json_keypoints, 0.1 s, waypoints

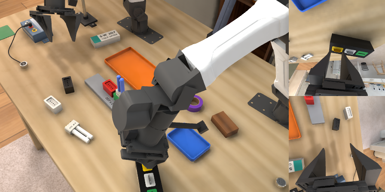R 377 -310 918, 41 30 -86, 91 -9 40, 75. L 463 157 860, 30 -21 -93, 57 82 -1, 32. Camera 726 409 1473, -47 -49 -73, -72 70 0
{"right": {"points": [327.6, -346.9, 1021.1, 334.0, -306.0, 898.9, 420.4, -314.9, 937.3]}, "left": {"points": [427.1, 182.3, 971.9, 477.6, 178.0, 860.1, 448.0, 135.3, 860.4]}}

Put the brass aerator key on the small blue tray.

{"left": {"points": [430.0, 180.6, 966.9, 482.6, 175.8, 856.0, 452.9, 133.1, 855.9]}}
